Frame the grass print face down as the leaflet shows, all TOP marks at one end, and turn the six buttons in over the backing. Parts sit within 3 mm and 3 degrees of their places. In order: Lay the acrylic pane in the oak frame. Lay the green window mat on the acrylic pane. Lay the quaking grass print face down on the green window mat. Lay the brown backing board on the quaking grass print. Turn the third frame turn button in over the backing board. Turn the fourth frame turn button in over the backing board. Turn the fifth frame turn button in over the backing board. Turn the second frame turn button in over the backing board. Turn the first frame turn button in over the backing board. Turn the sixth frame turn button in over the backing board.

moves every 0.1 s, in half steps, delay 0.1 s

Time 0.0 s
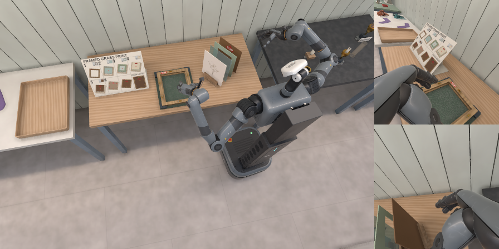C567 R631795535426563478491524597096t517487622i529606624m506607625r482607621e743805501 L506805452517567572598486490096t517513622i529394624m506393625r482393621e549838363

hold
R500496500 L500496500
R500488500e500488500 L500488500e500488500
R500478500e502476499 L500476500e502476499
R500466500e502464499 L500466500e503466500
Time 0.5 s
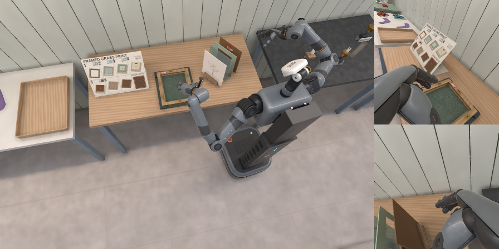C567 R631794535426563478492524597096t517487622i529606624m506607625r482607621e743804501 L506803452517567572598486490096t517513622i529394624m506393625r482393621e549837363

R502456499e500458500 L502456499e500458500
R500446500e497452502 L502448499e494450499
R500448500e497454502 L500448500e493452500
R500456500e498458501 L500456500e498456501
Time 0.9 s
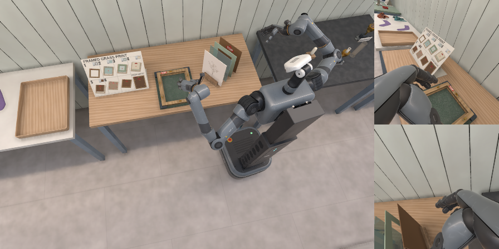C567 R631783535426563478492524597096t517487622i529606624m506607625r482607621e742795501 L506793452517567572598486490096t517513622i529394624m506393625r482393621e549827363

R500456500e500458500 L500456500e498456501
R500458500e500458500 L500458500e500458500
R500458500e500458500 L500458500e500458500
R500460500e500458500 L500460500e500458500
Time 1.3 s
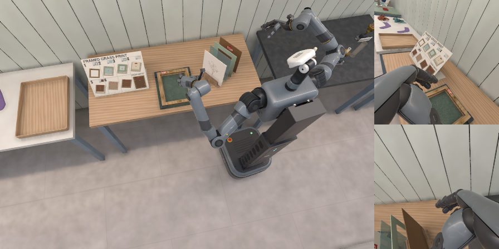C567 R631774535426563478492524597096t517487622i529606624m506607625r482607621e742786502 L506784452517567572598486490096t517513622i529394624m506393625r482393621e548818363

R500460500e502460499 L500462500e502460499
R500460500e500460500 L500460500e500460500
R500460500e500460500 L500460500e500460500
R500460500e500460500 L500460500e500460500
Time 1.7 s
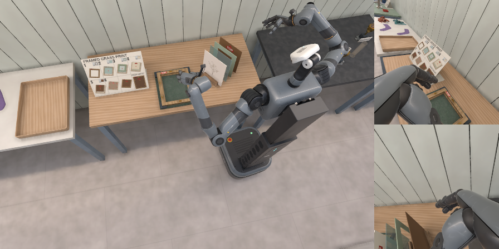C567 R631764535426563478492524597096t517487622i529606624m506607625r482607621e742775502 L506774452517567572598486490096t517513622i529394624m506393625r482393621e548807363

R500462500e502462499 L500462500e503462500
R500460500e502460499 L500458500e501460502
R500456500e500456500 L500456500e500458500
R502456499e500458500 L500458500e500458500
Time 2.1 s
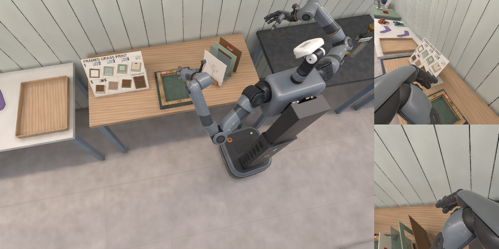C567 R631757535426563478491524597096t517487622i529606624m506607625r482607621e742768501 L506766452517567572598486490096t517513622i529394624m506393625r482393621e548800363

R502464499e503462498 L502464499e504462499
R500476500e505468496 L502474499e509470498
R500488500 L500488500e506484498
hold
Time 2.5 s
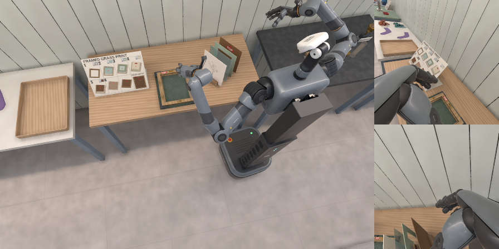C567 R631750535426563478492524597096t517487622i529606624m506607625r482607621e743760501 L506760452517567572598486490096t517513622i529394624m506393625r482393621e549792363

hold
hold
hold
hold
B499500506
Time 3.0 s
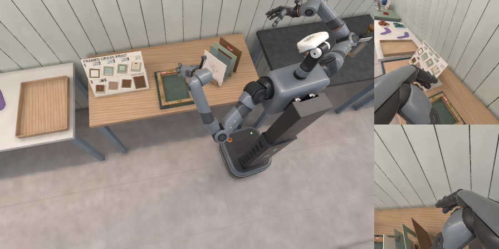C567 R631750535426563478492524597096t517487622i529606624m506607625r482607621e743760501 L506760452517567572598486490096t517513622i529394624m506393625r482393621e549792363

B498500518
B497500530
R496498498 L499500496 B497500531
B498500518
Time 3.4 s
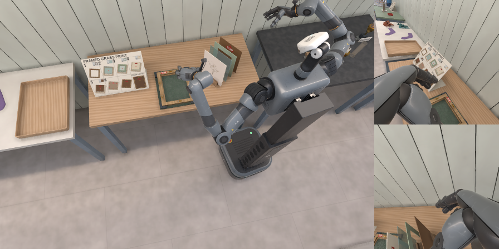C567 R626750533427563474487524596096t517487622i529606624m506607625r482607621e739760504 L504760445514567573599486494096t517513622i529394624m506393625r482393621e552792358

R500500500 L500500500
R505500504 B500500499
B500500501
B499500504
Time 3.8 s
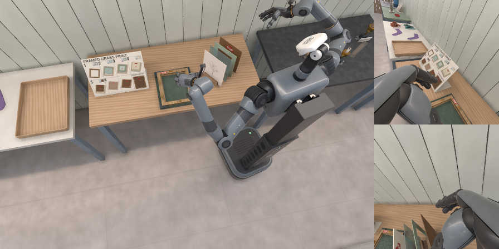C567 R621750531428563472484524596096t517487622i529606624m506607625r482607621e735759507 L503760439511567573599486498096t517513622i529394624m506393625r482393621e554792354

B499500506
L496500495 B499500509
B499500511
B499500512
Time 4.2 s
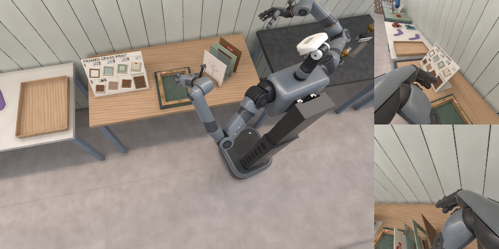C567 R620749531428563471482524595096t517487622i529606624m506607625r482607621e734759508 L503760437510567574599486499096t517513622i529394623m506393625r482393621e555792352

B499500512
B499500513
B498500514
B498500515
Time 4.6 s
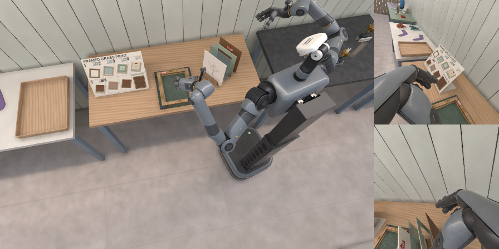C567 R615750530429563468479524595096t517487622i529606624m506607625r482607621e731759510 L502760431508567574599486503096t517513622i529394624m506393625r482393621e557792348

B498500516
B498500517
B498500517
B498500517
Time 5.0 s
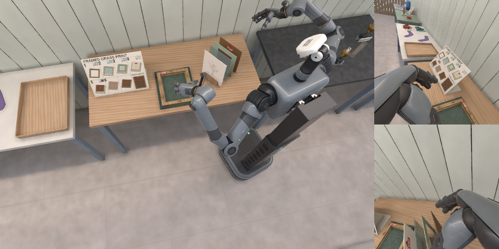C567 R610750527431563465474524594096t517487622i529606624m506607625r482607621e726759513 L501760423504567574599486508096t517513622i529394623m506393625r482393621e560792343

B498500518
B498500518
B498500518
B498500517
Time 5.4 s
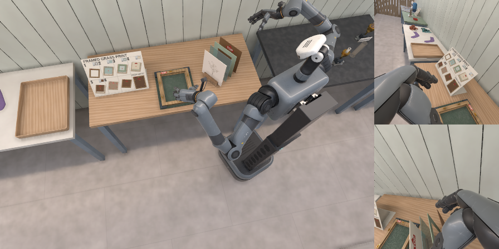C567 R603750523433563461469524592096t517487622i529606624m506607625r482607621e719759517 L501760413500567574598486513096t517513622i529394623m506393625r482393621e565792336

B498500518
B498500517
B498500517
B498500515
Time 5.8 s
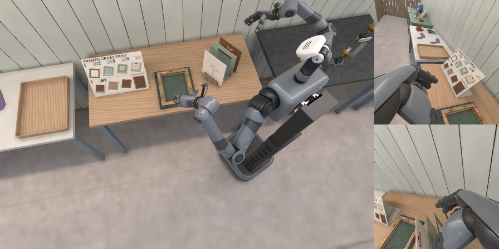C567 R598750520435563458465524590096t517487622i529606624m506607625r482607621e715759519 L502760406496567574597486518096t517513622i529394624m506393625r482393621e568792332

B499500515
B499500514
B498500513
B498500512
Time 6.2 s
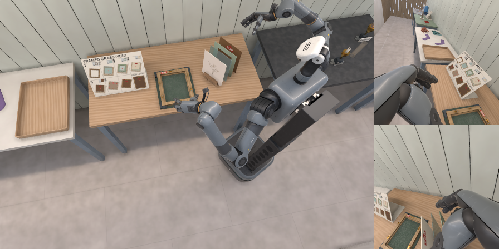C567 R593749517437563455461524589096t517487622i529606624m506607625r482607621e710759522 L502760398493567574596486522096t517513622i529394623m506393625r482393621e572792328

B499500511
B499500510
B499500508
B499500506
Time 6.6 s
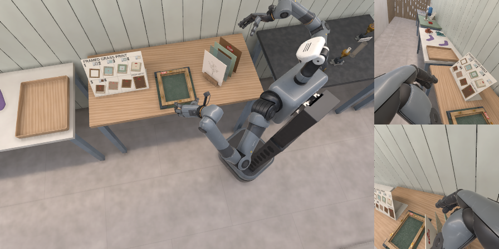C567 R590750514439563452457524587096t517487622i529606624m506607625r482607621e706759523 L503760392490567574596486526096t517513622i529394623m506393625r482393621e575792325

B500500505
B500500504
hold
hold
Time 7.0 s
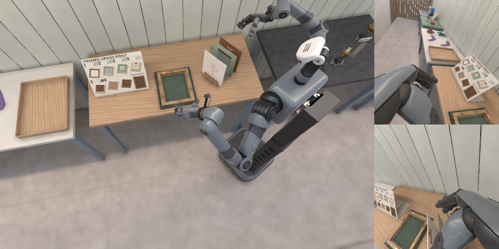C567 R588750513439563452456524587096t517487622i529606624m506607625r482607621e705759524 L503760390489567573595486527096t517513622i529394623m506393625r482393621e576792324

hold
hold
hold
hold
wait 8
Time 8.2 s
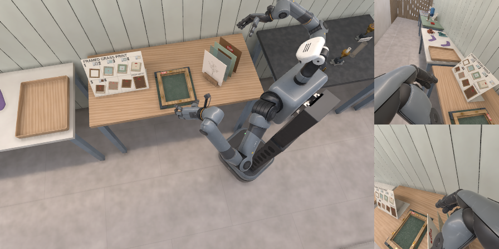C567 R588750513439563452456524587096t517487622i529606624m506607625r482607621e705759524 L503760390489567573595486527096t517513622i529394623m506393625r482393621e576792324

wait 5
B493500500
B479500500
B463500500
B454500499
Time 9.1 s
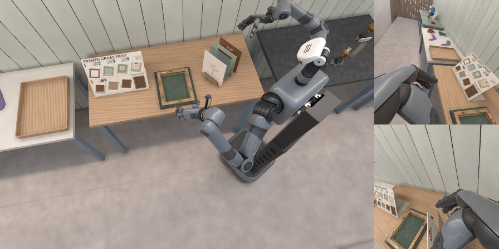C567 R590751511440563451456525586096t517487622i529606623m506607625r482607621e707759521 L505760388490568573595485527096t517513622i529394623m506393625r482393621e579792321

B453500499
B460500499
B473500500
B489500501
